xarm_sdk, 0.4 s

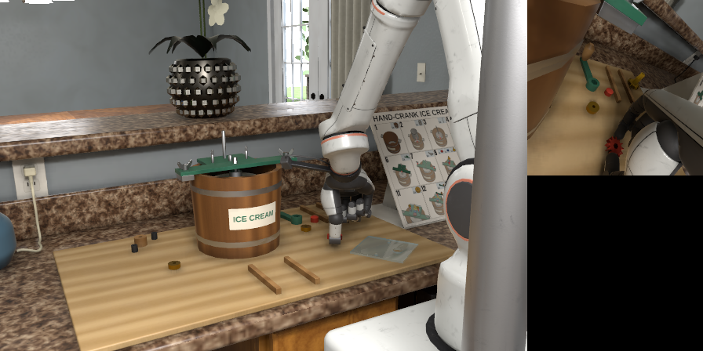R 575 -101 9, 1 0 -100, 79 -62 0, 13, tips 24 41 154, 25 90 156, 9 61 92, -14 58 83, -30 58 75. Base. Camera -346 516 430, 88 -42 -24, -44 -90 -3
arm.set_servo_cartesian([575.0, -101.3, 9.2, 179.9, -0.3, 51.9])
arm.set_gripper_position(82)
arm.move_thumb(24.2, 41.1, 154.1)
arm.move_index(24.8, 89.8, 155.6)
arm.move_middle(8.9, 61.3, 92.4)
arm.move_ring(-13.7, 57.7, 82.6)
arm.move_little(-30.5, 58.1, 74.8)
base.move(0.0, 0.0, 0.0)

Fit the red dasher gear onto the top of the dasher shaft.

arm.set_servo_cartesian([574.5, -101.1, 19.4, 179.9, -0.2, 51.9])
arm.set_gripper_position(0)
arm.move_thumb(24.3, 47.5, 151.6)
arm.move_index(25.8, 83.2, 153.5)
arm.move_middle(8.9, 64.0, 88.9)
arm.move_ring(-14.6, 60.1, 80.0)
arm.move_little(-30.6, 59.6, 72.6)
base.move(-0.1, 0.0, 0.0)
